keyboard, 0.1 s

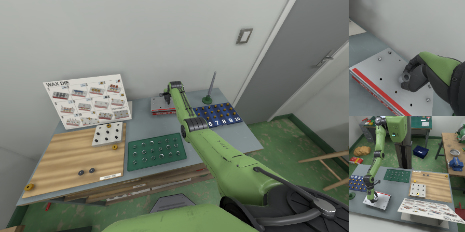R -49 578 624, -4 100 2, -30 -3 95, 24, tips 14 27 124, 23 66 125, 7 66 125, -10 43 55. Base. Camera 648, 0 77 64, 100 0 0

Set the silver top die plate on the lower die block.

> f1 w1 x15
